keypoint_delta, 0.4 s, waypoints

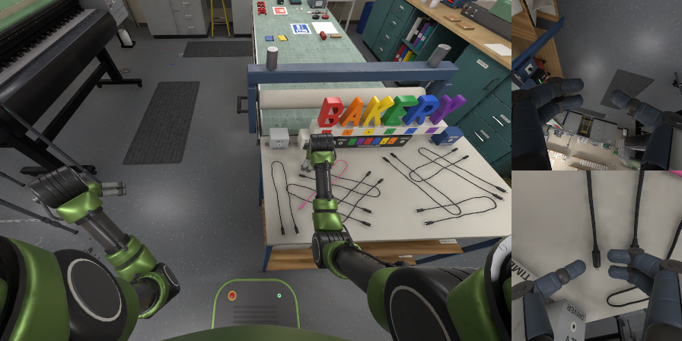R 236 727 538, -8 100 3, -36 0 -93, 26, tips 0 -22 130, 12 21 130, -12 21 130. L -482 586 319, 11 87 48, -98 19 -11, 31, tips 0 25 130, 12 -24 131, -12 -24 131. Base. Head 0 55. Camera 750, 0 82 57, 100 0 0

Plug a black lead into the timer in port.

R500525499497501492500500507t500504499i500498500m500498500 L500500500495501500504500501t500500500i500500500m500500500
